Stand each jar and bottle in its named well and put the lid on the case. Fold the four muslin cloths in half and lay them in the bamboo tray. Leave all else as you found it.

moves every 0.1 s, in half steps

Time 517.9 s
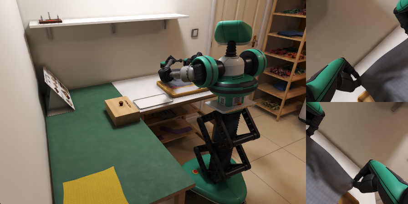C528 R577669749487595528449469581000t512540625i517549625m507545563r490543556l478542551e668643672 L529669727487595528529531409000t512462625i517451625m506455563r489457556l478458551e521634608

hold
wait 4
R500496500 L498494500
R500492502 L498490502
R502490500500498502500e507490506 L497484504
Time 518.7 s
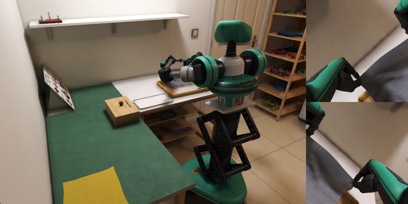C528 R577669750487595528449469581000t512540625i517549625m507545563r490543556l478542551e668643673 L528668727487595528529531409000t512462625i517451625m506455563r489457556l478458551e521634608

R505490495 L499482504
R508494489502500502500 L499478504500502502500
R507498485 L500478502
R509502484504500501500 L503486495
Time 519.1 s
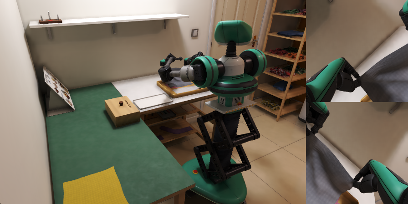C528 R578667748486595529449468580000t512540625i517549625m507545563r490543556l478542551e671643673 L528664728487595528528531409000t512462625i517451625m506455563r489457556l478458551e521632609

R509502484 L507496485504500501500
R508504483502500500500 L508504479e484504480
R507504485502500502500 L508508479504500503500
R507506485504500503500 L508508481504500503500
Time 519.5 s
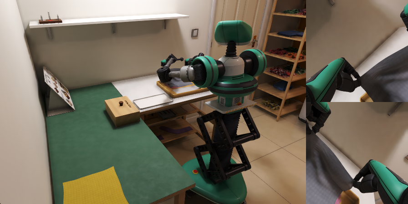C528 R579668744485594531450466579000t512540625i517549625m507545563r490543556l478542551e674645672 L530664725485594530528533410000t512462625i517451625m506455563r489457556l478458551e518633606

R509506486 L508510481
R509506486502500500500 L508512481502500500500
R508506483502500500500 L508512481504500501500
R507506485 L508512481
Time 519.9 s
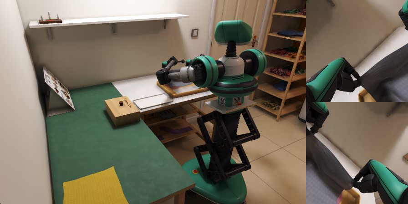C528 R581670741484593533450464579000t512540625i517549625m507545563r490543556l478542551e678647670 L531667721485593533528536411000t512462625i517451625m506455563r489457556l478458551e517635602

R507508485502500502500 L508512481504500503500
R507506485504500503500 L508512483
R507506485 L508510483502500500500
R506506489 L507508487502500500500
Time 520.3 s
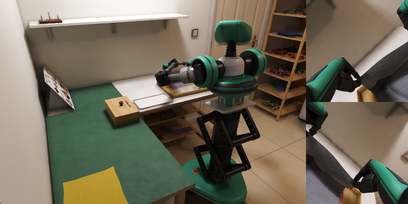C528 R582671739483592535451462578000t512540625i517549625m507545563r490543556l478542551e680649669 L533669718484592534527538411000t512462625i517451625m506455563r489457556l478458551e515638599

R506504493502500500500 L504506491
hold
hold
hold
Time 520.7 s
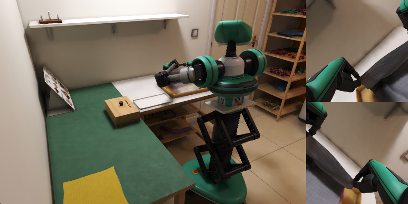C528 R583672738483592536451461578000t512540625i517549625m507545563r490543556l478542551e682649669 L534670716483592535527539412000t512462625i517451625m506455563r489457556l478458551e515638598

hold
hold
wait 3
R503502496 L501502496502500500500
R504504493 L504506491
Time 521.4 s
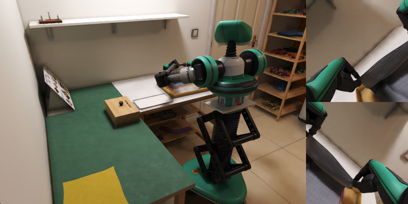C528 R583672737483592535451461578000t512540625i517549625m507545563r490543556l478542551e682649668 L534670716483592536527539412000t512462625i517451625m506455563r489457556l478458551e515638598

R507506487502500500500 L507508487502500502500
R509508486504500501500 L509510486504500503500
R509510484504500503500 L509512484506500501500
R510512482504500503500 L510514482504500501500
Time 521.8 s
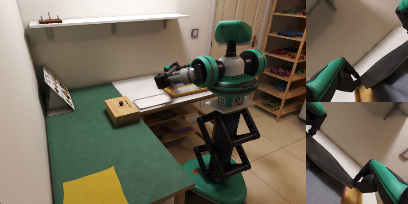C528 R585674734482591538451459577000t512540625i517548625m507545563r490543556l478542551e684651667 L536673713482591538527542413000t512462625i517451625m506455563r489457556l478458551e514641595

R510512482505500503500 L508514481504500503500
R510514482 L510514482504500503500
R509514484504500501500 L510516482504500503500e495506487
R509514484504500501500 L508516483504500501500e495504487
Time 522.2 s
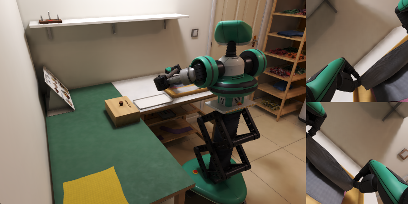C528 R587677731481589541452455575000t512540625i517548625m507545563r490543556l478542551e688653664 L538676709481589541526545414000t512462625i517451625m506455563r489457556l478458551e513643592

R509516486504500501500 L507518485506500501500
R507516485504500503500 L507518485505500503500
R507516485504500503500 L507518485504500503500
R507516485505500503500 L507518485504500503500
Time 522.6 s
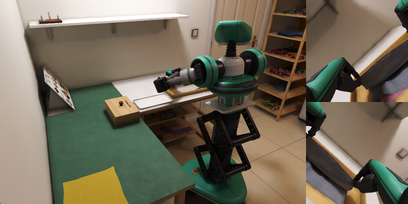C528 R588680728480588543452453574000t512540625i517548625m507545563r490543556l478542551e691656662 L539679707480588544525548416000t512462625i517451625m506455563r489457556l478458551e513645589

R507518487e514504491 L505518485504500503500
R507520487504500501500 L505520485504500501500
R506518489505500503500 L507520487506500501500
R505520487 L507522487505500503500
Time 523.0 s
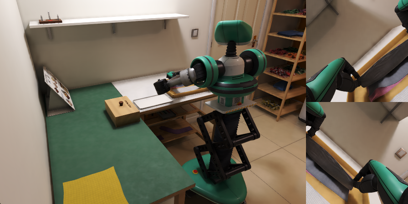C528 R589684725479586546453450572000t512540625i517548625m507545563r490543556l478542551e693657660 L540683704479586546525551417000t512462625i517451625m506455563r489457556l478458551e513648586

R504520489504500503500 L506520489505500503500
R504520491506500501500 L504522491
R504520493 L504522491504500503500
R504518493504500503500 L504520493504500503500
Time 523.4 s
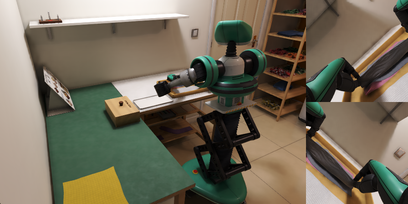C528 R590689723478584549454447571000t512540625i517548625m507545563r490543556l478542551e694660657 L541689701477584549524554419000t512462625i517451625m506455563r489457556l478458551e514650584

R503514495504500503500 L503516495504500501500
R503512496 L501510494504500501500
L501506496
hold
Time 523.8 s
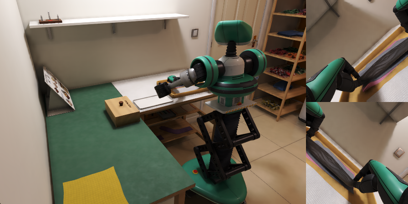C528 R590691723477583550454445570000t512540625i517548625m507545563r490543556l478542551e694661655 L542691701476583551523556420000t512462625i517451625m506455563r489457556l478458551e515652583

hold
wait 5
R499494504 L497492504498500500500
R499488506498500500500 L496486507496500499500
R496482509496500499500 L494478511496500497500
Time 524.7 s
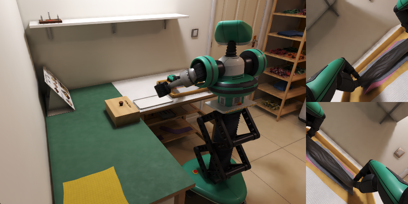C528 R590689724477584549454446571000t512540625i517548625m507545563r490543556l478542551e694661656 L541689702477584550524554419000t512462625i517451625m506455563r489457556l478458551e515651584

R496478511496500497500 L493474513495500497500
R493474513495500497500 L491470514493500496500e492476517
R493474515495500497500 L491468514493500496500e492474519
R493474515495500497500 L491468516493500496500
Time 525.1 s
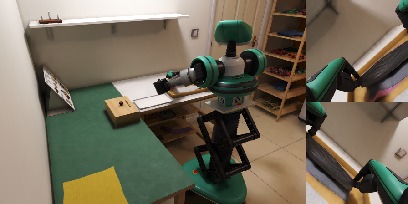C528 R588684726479586546453450572000t512540625i517548625m507545563r490543556l478542551e692658659 L539683705479587545525550417000t512462625i517451625m506455563r489457556l478458551e513647587

R495474513495500497500 L491470516493500496500
R495472515495500497500 L490470518493500496500
R492474517 L490470520495500497500
R492476519496500499500 L489472522495500497500
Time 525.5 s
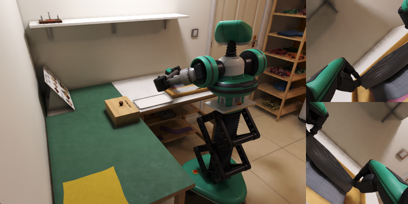C528 R587679730480588543452453574000t512540625i517548625m507545563r490543556l478542551e690655662 L538677709481589541526545415000t512462625i517451625m506455563r489457556l478458551e513644591

R492478519494500499500 L487474522495500497500
R490480520495500497500 L487474524495500497500
R490480520495500497500e484480519 L487474524494500499500
R492480521495500497500 L489476524494500499500
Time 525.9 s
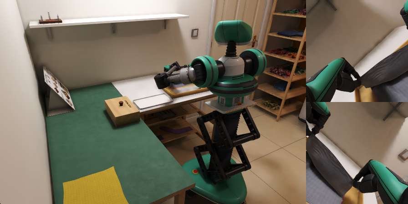C528 R585675734482590539451457576000t512540625i517548625m507545563r490543556l478542551e686652666 L535672714482591537527541413000t512462625i517451625m506455563r489457556l478458551e514640595

R491480523495500497500 L489474522495500497500
R489480522 L489476522495500497500
R492480521496500499500 L487476524496500497500
R491480523494500499500 L487478526496500497500e507478524
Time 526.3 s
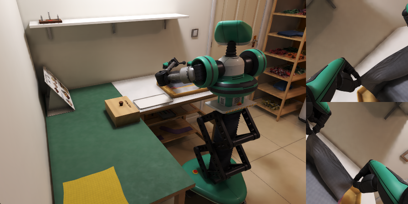C528 R583672738483592536451460577000t512540625i517548625m507545563r490543556l478542551e682649669 L533668718484593534527537411000t512462625i517451625m506455563r489457556l478458551e516637600

R489482522495500497500 L487476526496500497500
R489484524496500497500 L487478526496500499500
R489486524496500497500 L487480526496500499500
R491486525496500499500 L487478526496500497500
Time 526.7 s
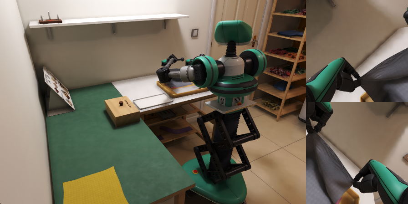C528 R581668743485593532450465579000t512540625i517548625m507545563r490543556l478542551e677646671 L530663725486594531528534410000t512462625i517451625m506455563r489457556l478458551e518633605

R490486527496500499500 L487480526496500497500
R489488526 L486482528496498499500
R489488526498500498500 L486488528496498499500
R489492524496500497500 L487504522
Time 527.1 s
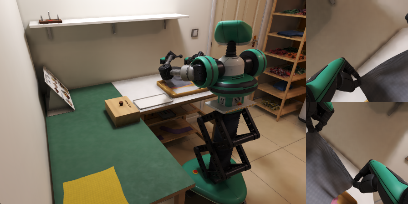C528 R578666748486594530449467579000t512540625i517548625m507545563r490543556l478542551e671643673 L528660730487595528529531409000t512462625i517451625m506455563r489457556l478458551e522630611

R489492524496500497500 L491522513
R492504521 L495532505
R495516513 L498534502
R499526506 L500534498
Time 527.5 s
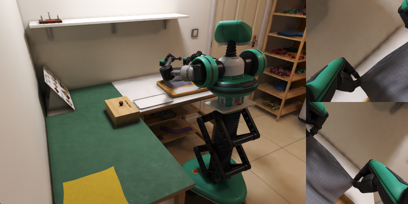C528 R576667752487595529449469580000t512540625i517548625m507545563r490543556l478542551e667641673 L527667732487595528529531409000t512462625i517451625m506455563r489457556l478458551e524631612

R502526500 L503530495
R503520496 L501524494
R503512496 L501518496
R500506498
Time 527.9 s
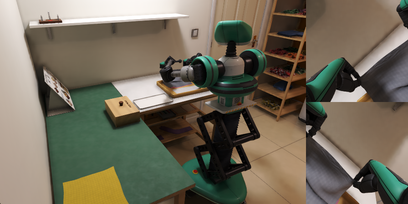C528 R577671752487595529449469580000t512540625i517548625m507545563r490543556l478542551e667643673 L527671731487595528529531409000t512462625i517451625m506455563r489457556l478458551e524634611

L500502498
hold
hold
R503494496498500500500 L501494496
R506486493 L504486491
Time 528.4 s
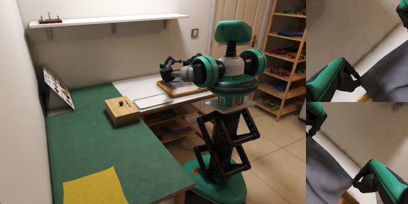C528 R577671751487595528449469580000t512540625i517548625m507545563r490543556l478542551e667643672 L527671731487595528529531409000t512462625i517451625m506455563r489457556l478458551e524634611

R506476489498502500500 L507476485498502500500e486486491
R509472486 L508472481
R510468482498500500500 L508468479498500498500
R510468482496500499500 L508468479
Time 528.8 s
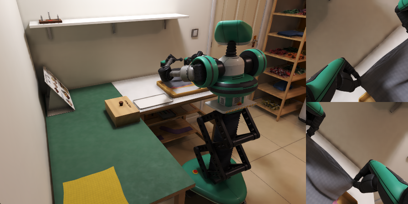C528 R578666748487595527449470581000t512540625i517548625m507545563r490543556l478542551e669642673 L529666727487595527529530409000t512462625i517451625m506455563r489457556l478458551e521632608

R510466482e515486507 L511466478
R510468480 L511468476498502500500
R511470478498500500500 L511470476
R513470476 L511470476496500499500
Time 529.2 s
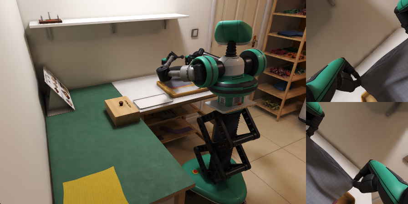C528 R580660744487596526449471581000t512540625i517548625m507545563r490543556l478542551e673640674 L531659722488596527528529409000t512462625i517451625m506455563r489457556l478458551e517631605

R513470476498500498500 L511470474
R513472476498500498500 L512470472
R513472476496500499500 L512472472
R513472474 L513472474498500498500
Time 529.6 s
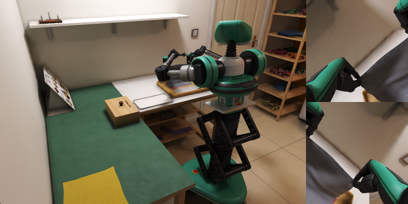C528 R583654739488596525449473582000t512540625i517548625m507545563r490543556l478542551e676639674 L534653717488596526529528408000t512462625i517451625m506455563r489457556l478458551e515629603

R511472474 L513472474
R511472476498500498500 L514472472496500499500
R513472474 L512472472e488484489
R513474474 L512474472e488484489
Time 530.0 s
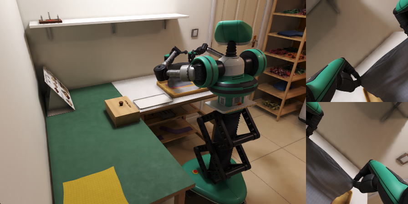C528 R585649734489596524449474582000t512540625i517548625m507545563r490543556l478542551e679638674 L536648712489596524529527408000t512462625i517451625m506455563r489457556l478458551e513627601

R514476472498500500500 L514474472
R514474472 L514476470498500500500
R514476472 L515478468
R514478470498500500500 L515480468
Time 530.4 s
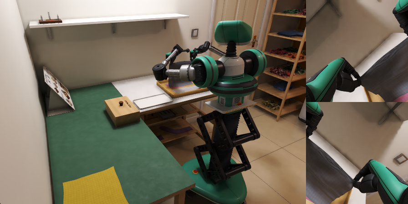C528 R588643728489597524449474582000t512540625i517548625m507545563r490543556l478542551e681637674 L539643705489596524529526408000t512462625i517451625m506455563r489457556l478458551e510625598

R515480468e516490501 L515480468
R515482468 L517482467
R517484469 L517484467
R517484469 L515484466
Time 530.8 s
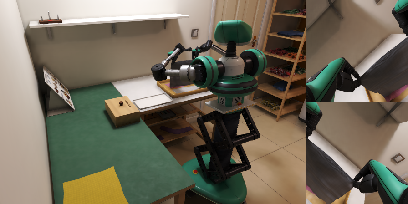C528 R591639721489597523449474582000t512540625i517548625m507545563r490543556l478542551e685635674 L543639698489596524529526408000t512462625i517451625m506455563r489457556l478458551e508624595

R515484468 L515482468
R514484472 L514484470
R511488478 L511488476
R509490484 L508492481
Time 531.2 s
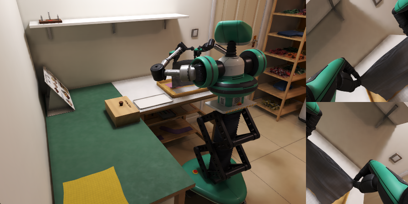C528 R594636715489597523449474582000t512540625i517548625m507545563r490543556l478542551e687635674 L545636692489596524529526408000t512462625i517451625m506455563r489457556l478458551e507624593

hold
hold
R500500500
hold
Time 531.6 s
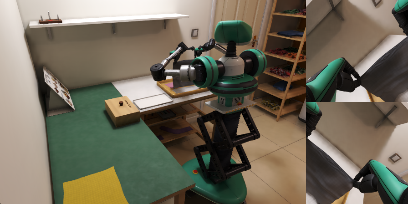C528 R594636714489597523449475582000t512540625i517548625m507545563r490543556l478542551e688635674 L546636690489597524529526408000t512462625i517451625m506455563r489457556l478458551e507624593

L500498498
hold
hold
hold
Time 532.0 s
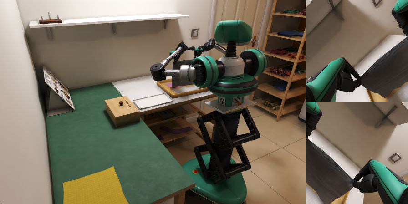C528 R594636714489597523449475582000t512540625i517548625m507545563r490543556l478542551e688635674 L546636690489597524529526408000t512462625i517451625m506455563r489457556l478458551e507624593

hold
hold
hold
hold
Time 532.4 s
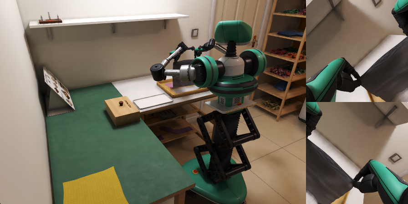C528 R594636714489597523449475582000t512540625i517548625m507545563r490543556l478542551e688635674 L546636690489597524529526408000t512462625i517451625m506455563r489457556l478458551e507624593

hold
hold
hold
hold
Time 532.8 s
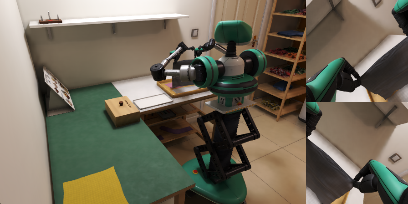C528 R594636714489597523449475582000t512540625i517548625m507545563r490543556l478542551e688635674 L546636690489597524529526408000t512462625i517451625m506455563r489457556l478458551e507624593

hold
hold
hold
hold
